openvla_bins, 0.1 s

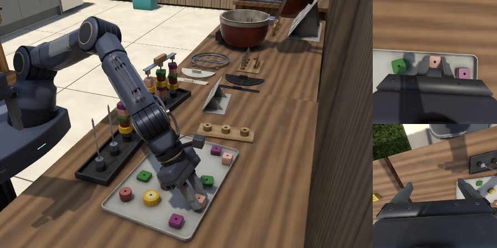R -374 28 658, 0 84 54, 48 -47 74, 110. L 30 183 834, 49 84 25, -45 48 -75, 27. Base. Camera 627, 0 -84 -54

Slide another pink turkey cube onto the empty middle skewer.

128 128 128 128 128 128 255 125 119 125 128 128 128 57 128 128 128
